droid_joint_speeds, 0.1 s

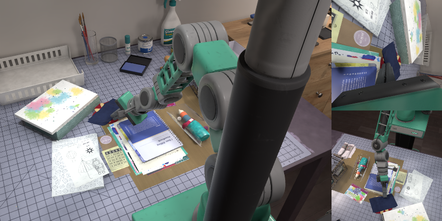R joints 8 32 38 80 -23 -10 56, 682 41 788, 65 29 -70, 60 37 71, 2. Torso joints 536. Camera -202 325 1624, 65 -37 -66, -46 -89 4

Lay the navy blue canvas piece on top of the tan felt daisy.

[0.00, 0.00, 0.00, 0.00, 0.00, 0.00, 0.00, 0.85, 0.000]
